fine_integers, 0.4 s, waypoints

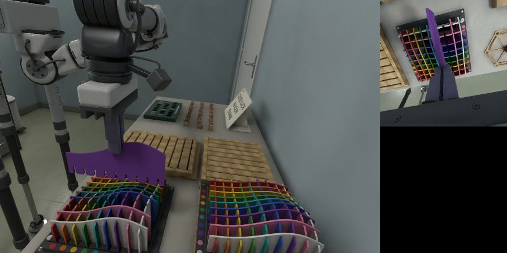R 617 -327 194, 1 1 -100, 1 -100 -1, 2. Base. Camera 768 -636 397, -6 90 -43, 99 11 10
61671,-32654,19362,-31364,-129,-106,224,0,0,0

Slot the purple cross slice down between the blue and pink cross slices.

60132,-33886,17182,-31411,-82,5,24,11,-4,0
